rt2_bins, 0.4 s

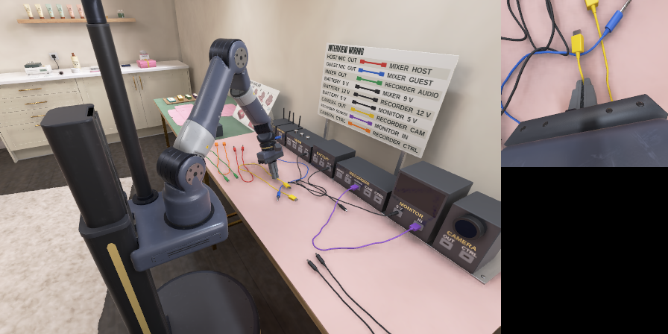R 461 109 842, 9 -33 -94, -96 -27 0, 3. Base. Camera -42 -670 1429, 38 77 -51, 89 -45 -1

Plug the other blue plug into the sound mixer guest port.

0 123 149 124 129 128 125 255 128 128 128
